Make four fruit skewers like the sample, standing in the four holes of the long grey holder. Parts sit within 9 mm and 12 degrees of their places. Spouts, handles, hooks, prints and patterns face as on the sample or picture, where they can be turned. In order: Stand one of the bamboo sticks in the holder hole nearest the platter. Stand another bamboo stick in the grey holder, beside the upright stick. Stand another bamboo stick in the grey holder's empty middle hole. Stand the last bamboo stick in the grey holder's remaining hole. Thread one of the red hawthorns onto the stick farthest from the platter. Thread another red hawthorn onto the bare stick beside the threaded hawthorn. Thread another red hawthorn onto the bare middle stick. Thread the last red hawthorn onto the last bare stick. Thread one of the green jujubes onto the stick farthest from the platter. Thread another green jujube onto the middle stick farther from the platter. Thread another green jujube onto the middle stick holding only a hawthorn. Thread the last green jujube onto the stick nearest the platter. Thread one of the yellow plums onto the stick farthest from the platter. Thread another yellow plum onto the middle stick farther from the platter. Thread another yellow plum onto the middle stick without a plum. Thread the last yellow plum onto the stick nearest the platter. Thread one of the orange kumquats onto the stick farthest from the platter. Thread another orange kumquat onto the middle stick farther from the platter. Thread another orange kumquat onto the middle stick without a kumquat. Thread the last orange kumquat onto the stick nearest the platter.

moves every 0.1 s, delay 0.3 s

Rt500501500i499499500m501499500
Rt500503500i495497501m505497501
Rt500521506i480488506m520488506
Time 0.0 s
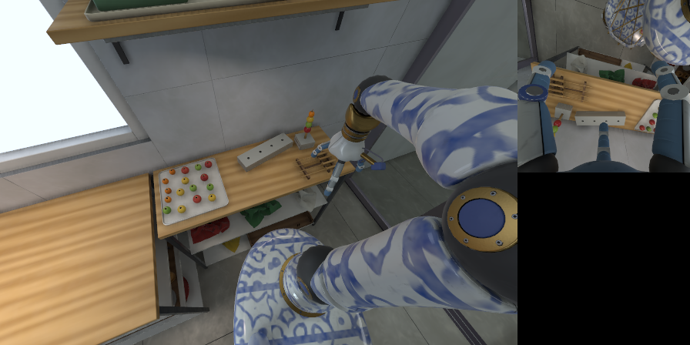C554 R556617339500600500401500489142t500418647i571541647m429541647e546530261

Rt500530507i480488505m520488505
Rt500528505i479488504m521488504
Rt500517501i479488501m521488501
Rt500510499i482490499m521488499
Rt500508498i486492498m520489497
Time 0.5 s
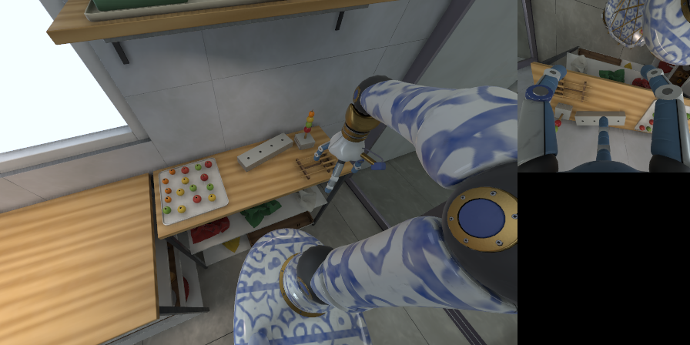C554 R556617339500600500401500489111t500437652i555532651m445532651e546530261

Rt500510497i490495497m520489496
Rt500512496i492496497m517490496
Rt500511495i493496496m513493496
Rm507496498
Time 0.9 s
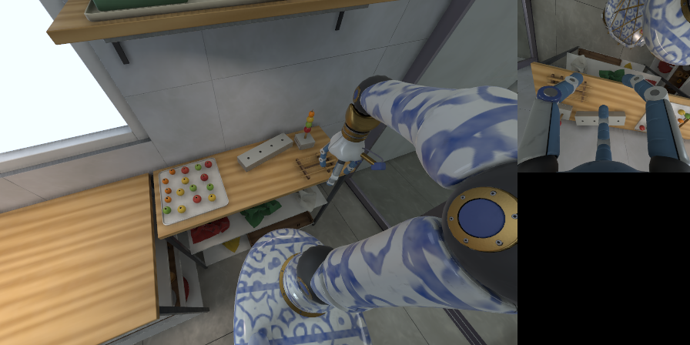C554 R556617339500600500401500489061t500457652i533519651m470517651e546530261

hold
hold
B503498500
B512493500
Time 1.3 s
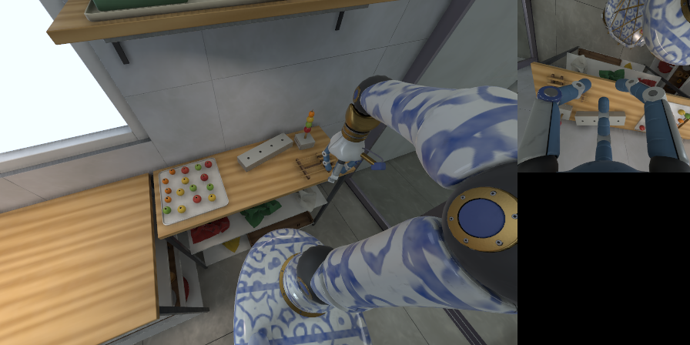C554 R556617339500600500401500489032t500471647i524514647m487508647e546530261

B523487500
B532482500
B537480500
B537480500
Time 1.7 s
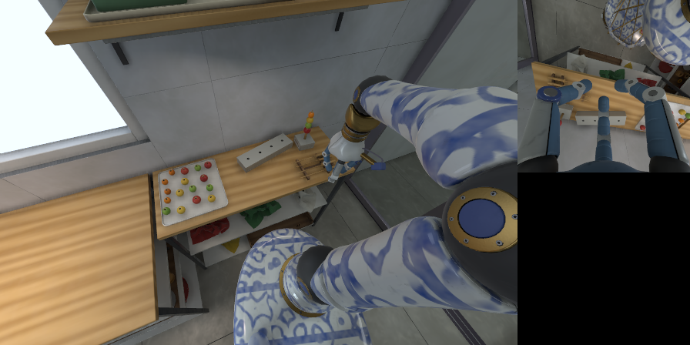C554 R557617339500600500401500489030t500472647i523514647m488507647e546530262

B531482500
B523487500
B511494499
hold
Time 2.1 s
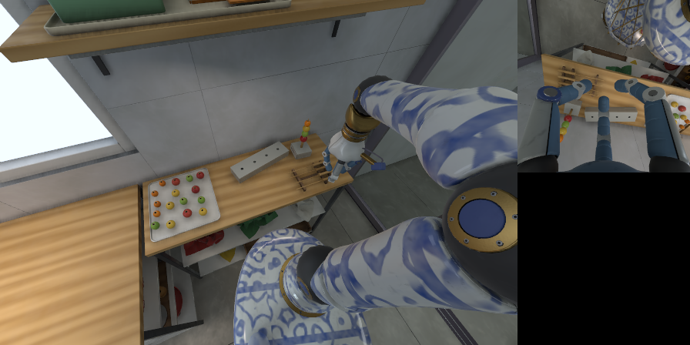C554 R556617338500600500401500489030t500472647i523514647m488507647e546530261

hold
hold
hold
R500501500
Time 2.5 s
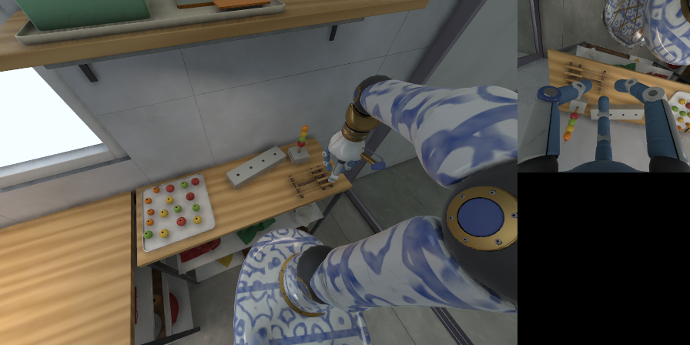C554 R556617339500600500401500489030t500472647i523514647m488507647e546530261

R500506500e500507500
R500515500e500516500
R500520500e500521500
R500520500e500521499
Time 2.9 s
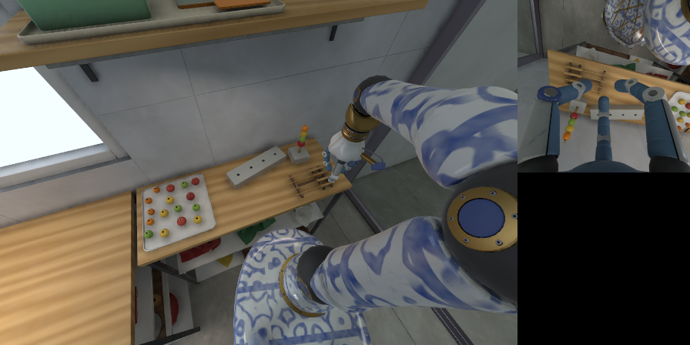C554 R556617339500600500401500489030t500472647i523514647m488507647e546530262

R500514500e500516500
R500507500e500508500
hold
R500500500
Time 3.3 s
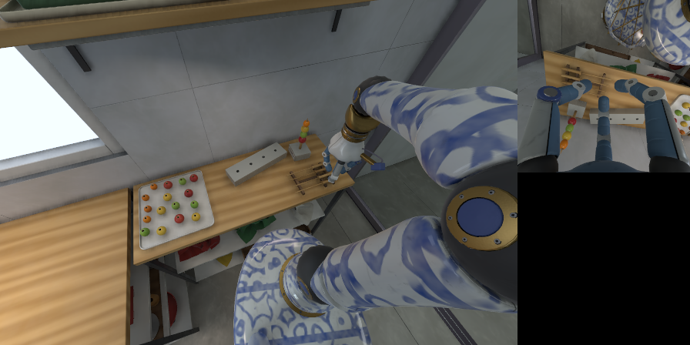C554 R556617339500600500401500489030t500472647i523514647m488507647e546530262

hold
hold
R501508505501501501500
R503517512502503502500
R504528521502506503500
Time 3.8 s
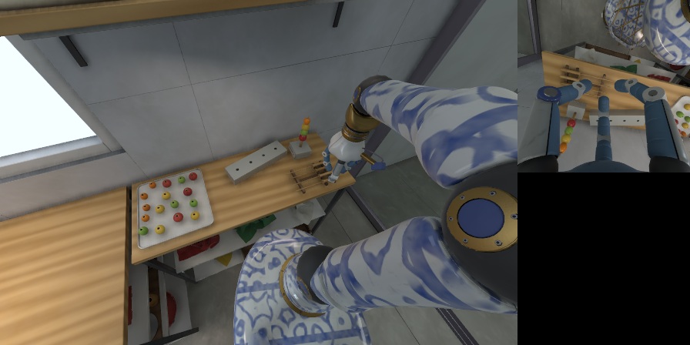C554 R556617339500600500401500489030t500472647i523514647m488507647e546530261

R505537526503508504500
R504543529505509504500
R504547528507510504500
R503548524507510504500
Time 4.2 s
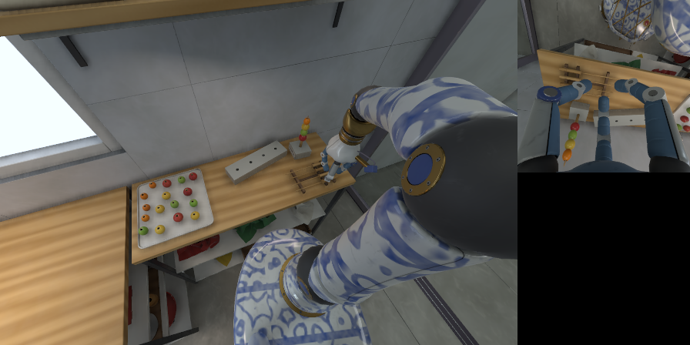C554 R557627345496600502400497495030t500472647i523513647m488507647e541529270

R501545519507509503500
R500536513505506502500
R499525507503503501500
R499513503
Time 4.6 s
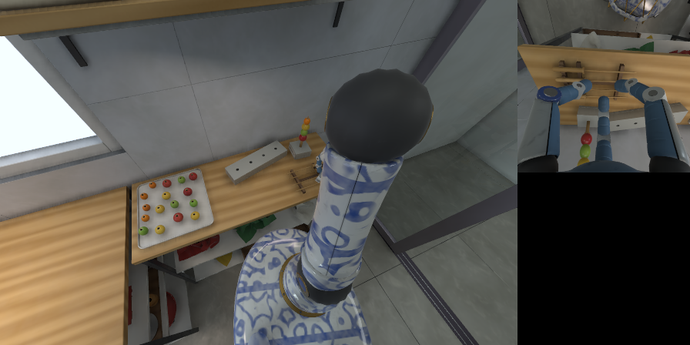C554 R559647356491599510401490509030t500471647i523513647m488507647e531533294

hold
hold
hold
R500500500
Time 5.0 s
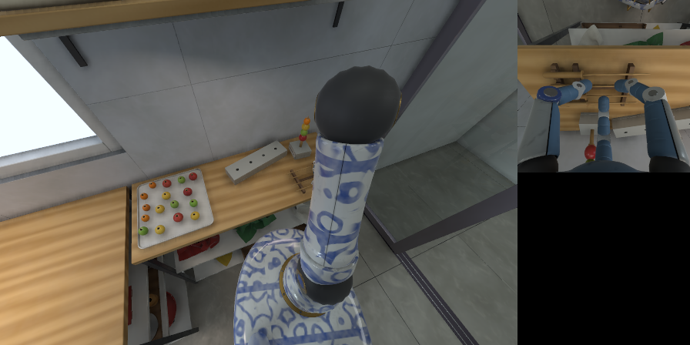C554 R558657359490599514401489513030t500471647i523513647m488507647e530537304

R500501500
R500508498
R500516497501501500500
R500522498
R499523499
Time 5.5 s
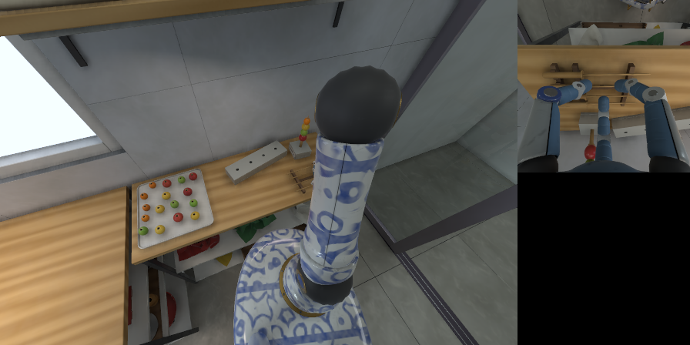C554 R558657359490598515401488513030t500471647i523513647m488507647e530537304

R499519501
R499514501
hold
R499502500
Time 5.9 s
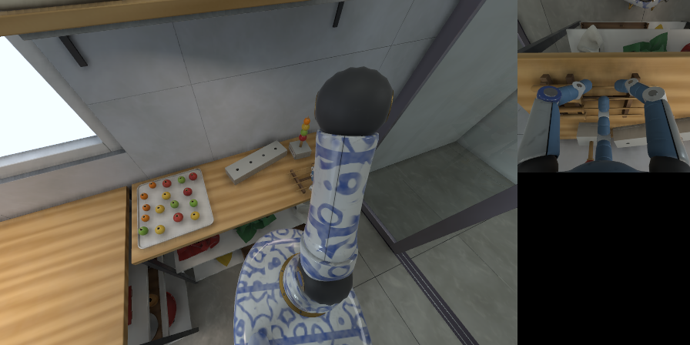C554 R558666358490598515402488513030t500471647i523513647m488507647e532540309

R500500500
hold
hold
hold
Rt500505501i497498501m504498500
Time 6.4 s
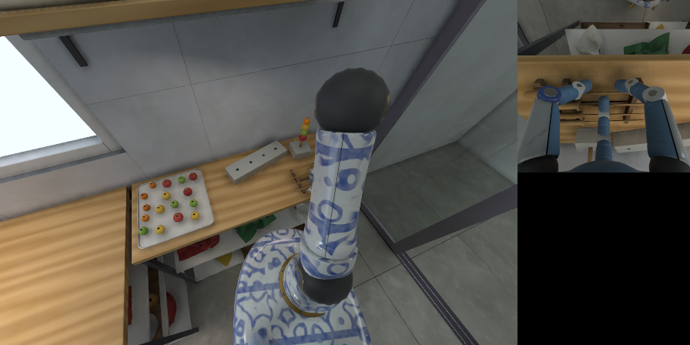C554 R558669359490598515402488513030t500471647i523513647m488507647e533541312

hold
Rt500506500i496498500m504497499
Ri495497499m504497498
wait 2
Ri498499500m503499499
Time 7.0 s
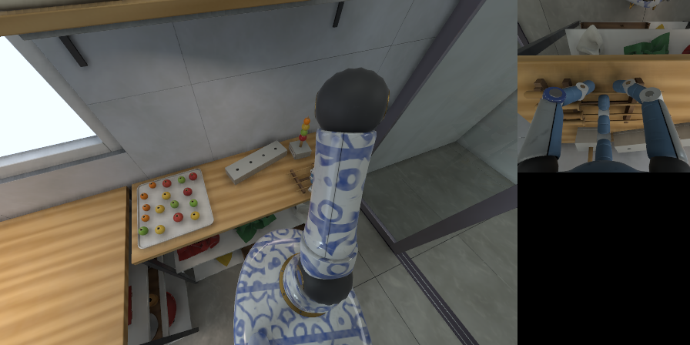C554 R558669359490598515402488513022t500477647i521512647m491505647e533541312

Ri497499500m504498499
Ri496499499m505498498
Ri495499499m506498498
Rt500501499i495500498m506498497
Rt500502499i496501498
Rt500503499i497502498m505499497
R500500501m504499497
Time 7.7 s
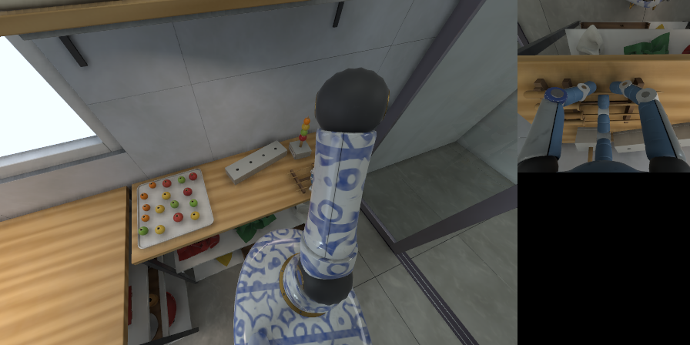C554 R558669359490598515402488513015t500479647i517509647m494503646e533541312

R499499502
hold
hold
R498499499
R496497498
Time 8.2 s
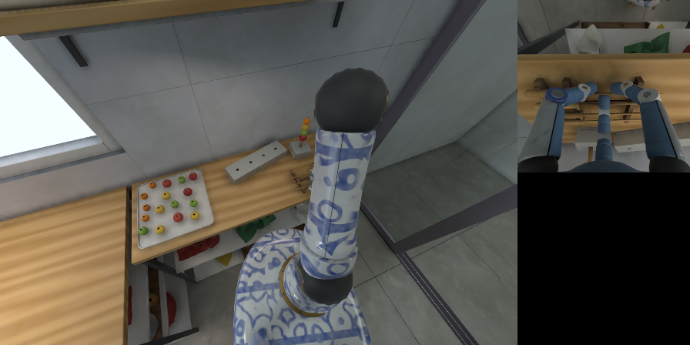C554 R558669359490598515402488513015t500480646i517510646m494504645e532541312

R495495498
R495494498
hold
hold
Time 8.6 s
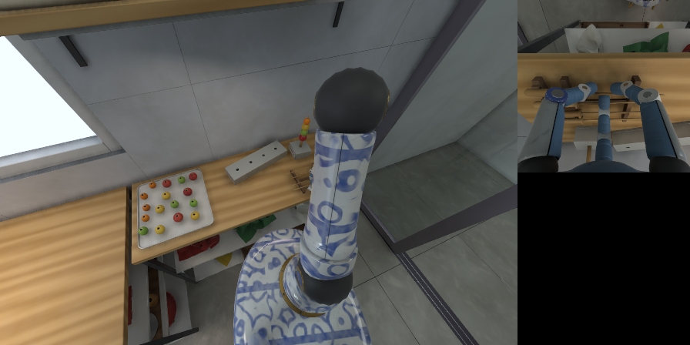C554 R556668359490598515402488513015t500480646i516511646m494504645e532541311

hold
R500490500499501500500e494497495
R498480500499501502500e493494488
R493473501499501507500
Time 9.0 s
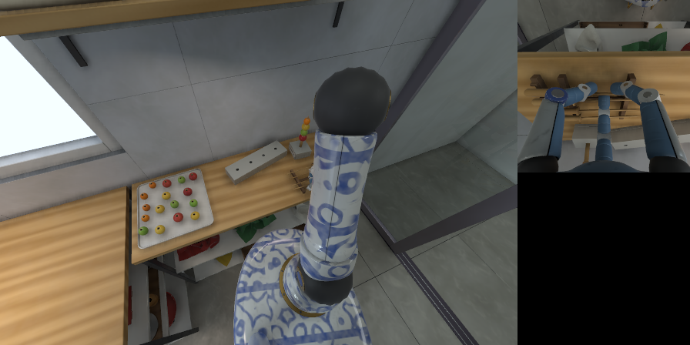C554 R555667358490598515402488513015t500480646i516511646m494504645e531540309

R489468502498502513500
R485468503497502516500
R482469504497502517500
R479471505497502518500
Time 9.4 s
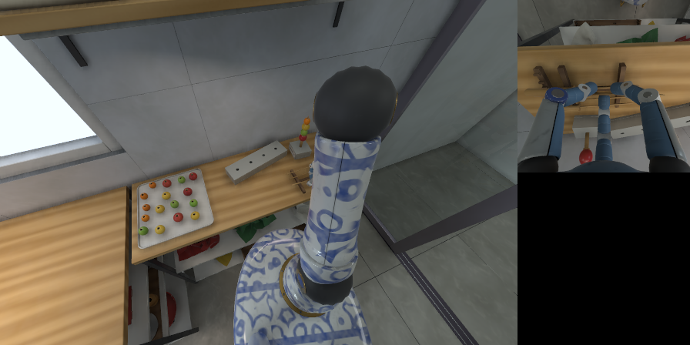C554 R553657359484598514403481515015t500480646i516511646m494504645e530538305

R477474505497503519500
R475476507497503519500
R473478507497502519500
R471480508497502518500
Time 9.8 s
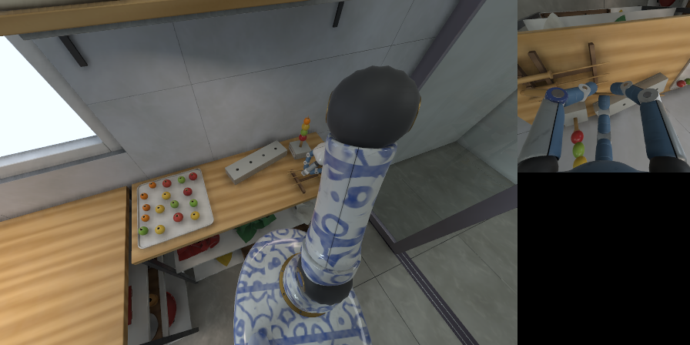C554 R544644360460591511411459520015t500480646i516511646m494504645e533536301

R468482508497502519500
R467485509496502519500
R465488510496502519500
R463491510497502518500e496509516
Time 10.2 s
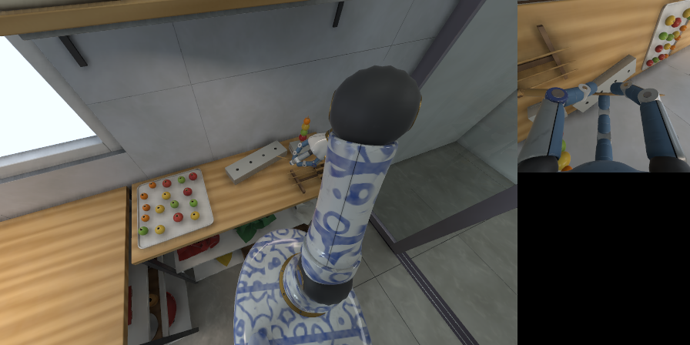C554 R531634363438578508426438526015t500480646i516511646m494504645e535536303

R462493510497502518500
R461497510496502518500
R461500509496502518500
R461503508496501518500
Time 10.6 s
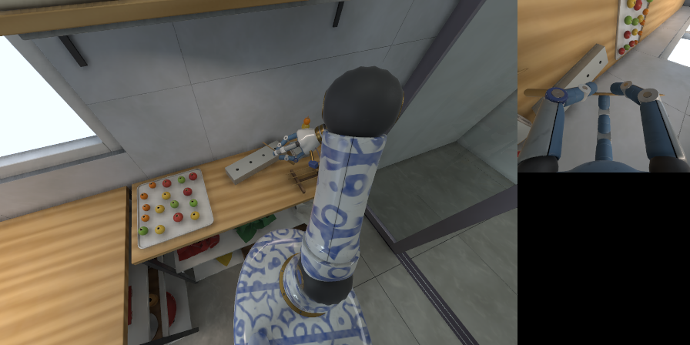C554 R515629367419559506446422533015t500480646i516511646m494504645e534539308

R461505508496501519500
R463507508496502518500
R465508506496502518500
R468508504496502517500e493523525
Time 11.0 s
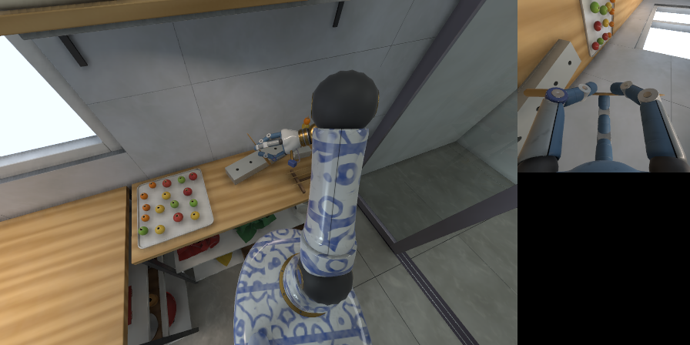C554 R497628371407536504468414539015t500480646i516511646m494504645e532544316

R471508504497502516500
R478507502497502512500
R486505501498501508500
R493502500499501504500
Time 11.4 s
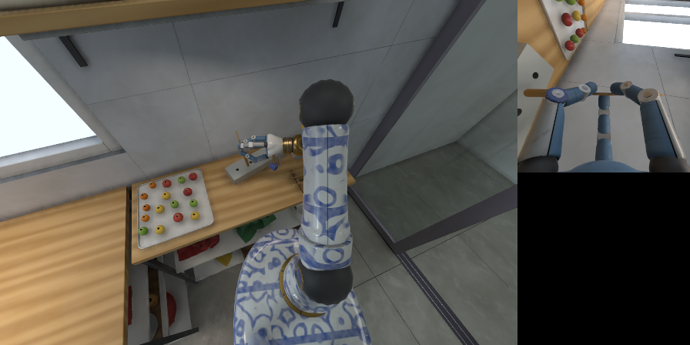C554 R482631373401511505492411545015t500480646i516511646m494504645e530553327

hold
hold
hold
R500503500500500501500
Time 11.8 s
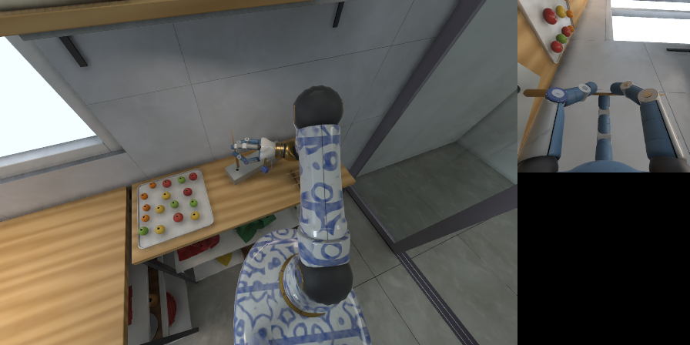C554 R477632373400501507502412548015t500480646i516511646m494504645e529559332

R499505501499500502500
R499505501499500502500
R499504500
R500505500
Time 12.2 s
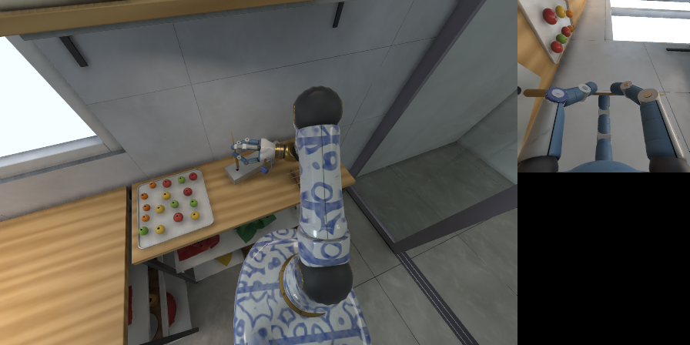C554 R477633374400500507503412548015t500480646i516511646m494504645e529560333

R500506500
R500507500
R500508500
R500511500
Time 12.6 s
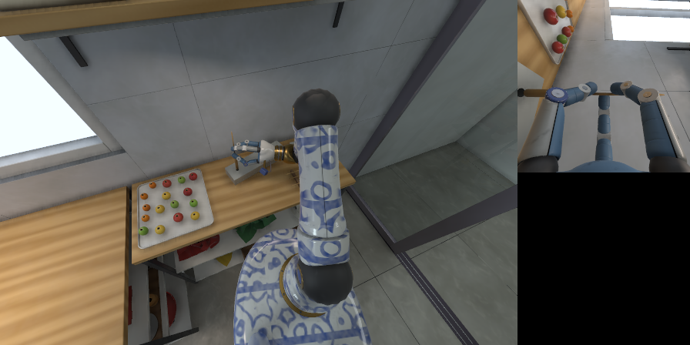C554 R477635374400499507504413548015t500480646i516511646m494504645e529562335

R500513500
R500512500
R500511499
R500509499
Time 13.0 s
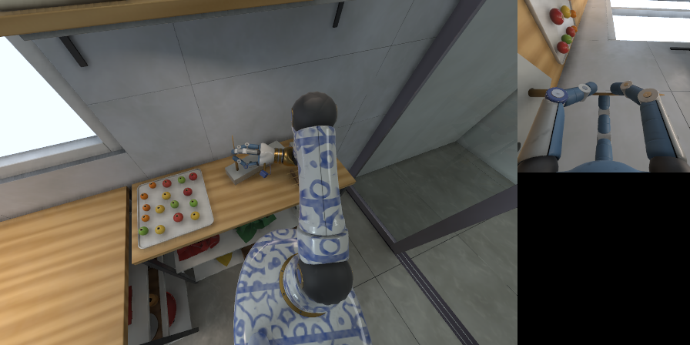C554 R477639374400499507505413548015t500480646i516511646m494504645e529565337

R500506500
R500503500
hold
hold
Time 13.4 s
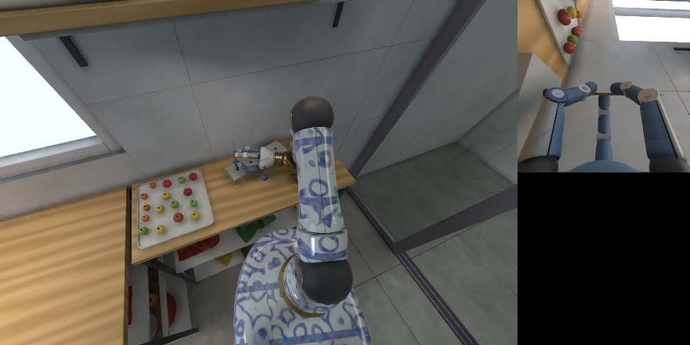C554 R477644373400499507505413548015t500480646i516511646m494504645e529569339

Rt500495500i503502500m497502500
Rt500496499i503502499
Rt500496499i503502499m497502500
Rt500495500i504502500m497501500
Rm497501501
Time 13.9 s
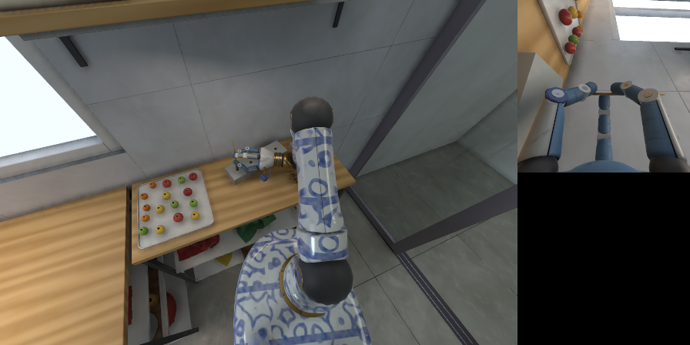C554 R477644373400499507504413548017t500479646i517511646m494505645e529569340

Rt500497501i503501501
hold
Ri501500501
hold
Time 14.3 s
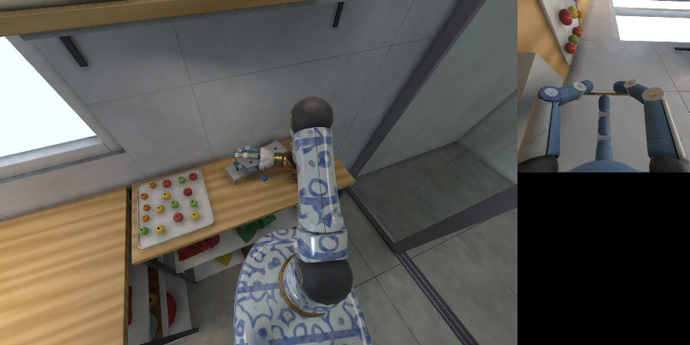C554 R477644373400499507504413548028t500473646i522514646m490507646e529569340

hold
R510500499
R521499498500500499500
R535497496501500494500e510492495
R544496494503499488500e510483489
R547493493504498484500e510477484
R546492493504498483500e508475481
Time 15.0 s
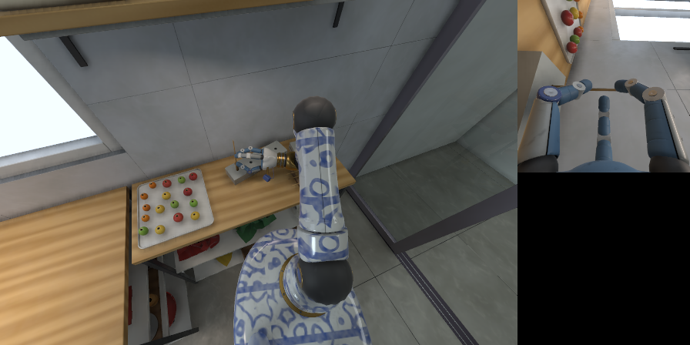C554 R481644373400499507504413548029t500472646i523514647m489507646e531569339

R544491493504498482500e505475479
R542490493505498481500e503476478
R541490493505498481500e501477478
R539490494504498481500
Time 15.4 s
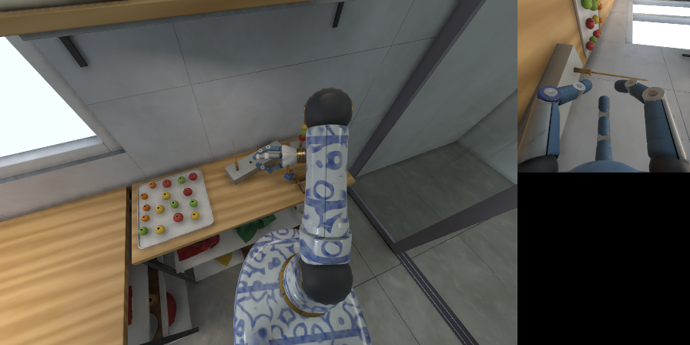C554 R501642371402520506484411544029t500472646i523514647m489507646e535560333

R538490495504498481500
R537491495504498481500
R534492495504497481500
R532493496503497481500
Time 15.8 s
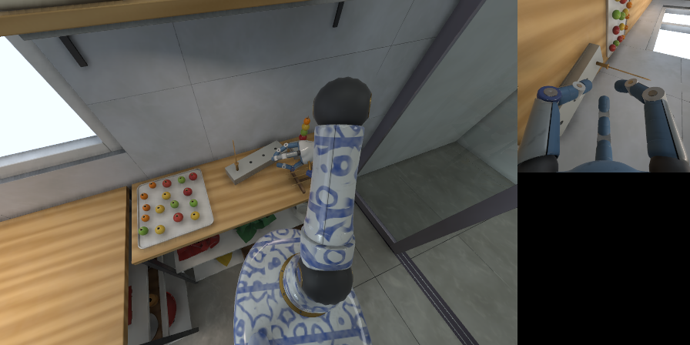C554 R519639368411546506459416537029t500472646i523514647m489507646e536550324

R531494496503498481500
R529496497504498481500
R526499498504497481500e491491485
R523502498503497481500
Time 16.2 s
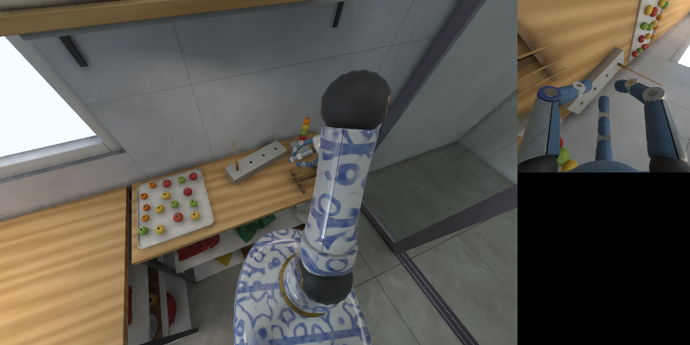C554 R534636366427568507437429530029t500472646i523514647m489507646e536543315

R520505499502497480500
R518509500502497481500
R514515501503497481500
R511522502502496481500
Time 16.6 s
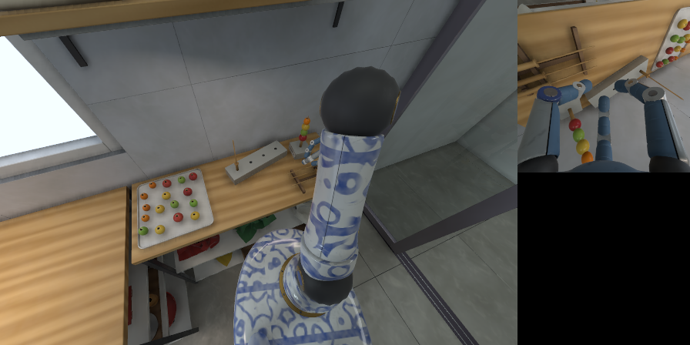C554 R547636365448585509418447524029t500472646i523514647m489507646e533539308

R507527502502497482500
R504532503502497483500
R501529502501498487500e484507510
R499522502500499492500
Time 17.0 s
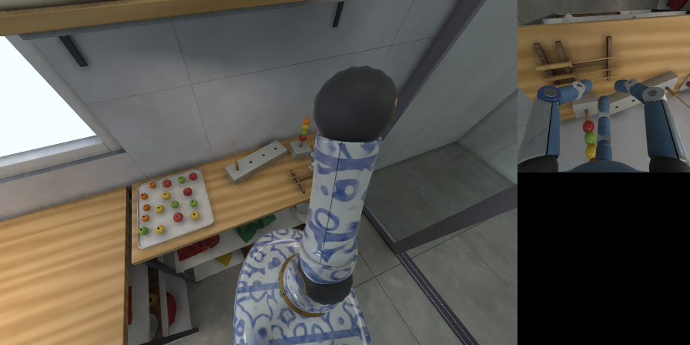C554 R554643366473596510406471517029t500472646i523514647m489507646e530538305

R499513501500499496500
hold
hold
hold
